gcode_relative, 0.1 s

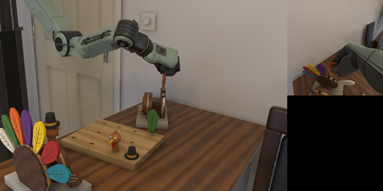R 763 -148 237, -6 67 -74, 99 15 6, 1, tips 19 44 148, 30 63 150, 7 65 149, -14 51 68. Camera 925 -1183 477, -22 92 -32, 97 24 4

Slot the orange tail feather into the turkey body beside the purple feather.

G91 G1 X0.0 Y0.0 Z0.0 A0.0 B0.0 C0.0 S0.0
